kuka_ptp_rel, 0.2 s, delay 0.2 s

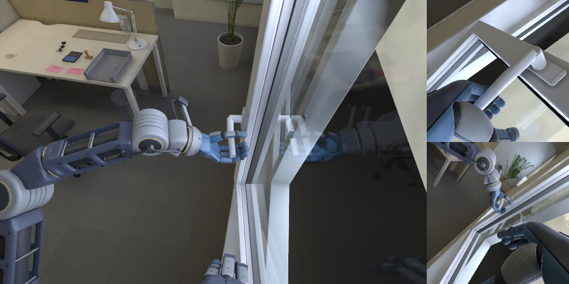R joints 29 -23 -20 80 19 95 -42, 363 -285 1622, 0 0 -100, 100 0 0, 81, tips 13 -10 103, 18 89 104, 3 90 105, -11 90 102. L joints 14 52 97 76 130 -43 -3, 700 -290 1513, 33 -93 14, -2 14 99, 32, tips 12 -17 104, 18 -62 105, 4 -62 105, -11 -62 102. Torso joints 729. Camera 368 -283 1961, 57 11 -81, 20 -98 1

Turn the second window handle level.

L: PTP_REL {A1 -7.49, A2 2.45, A3 -0.53, A4 -9.26, A5 0.01, A6 -3.69, A7 -5.48}
L: GRIP(17.1)
